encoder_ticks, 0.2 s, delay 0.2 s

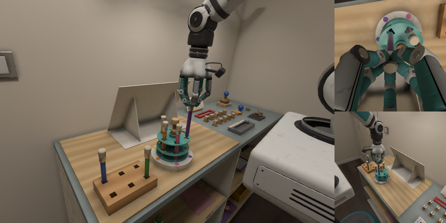R joints -3 -2 132 0 50 -22, 423 21 257, 0 0 -100, 91 42 0, 15, tips 0 -16 146, 16 -5 146, 9 12 147, -9 11 147, -14 -5 146. Torso joints 779. Base. Camera 111 480 420, 64 -69 -35, -71 -70 8
2014,2030,3548,2052,2613,1798,15,0,-16,146,16,-5,146,9,12,147,-9,11,147,-14,-5,146,779,0,0,2048

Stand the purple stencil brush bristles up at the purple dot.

2013,2063,3559,2051,2568,1806,0,0,-8,142,4,-2,140,2,2,140,-1,1,140,-3,-1,140,779,0,0,2048
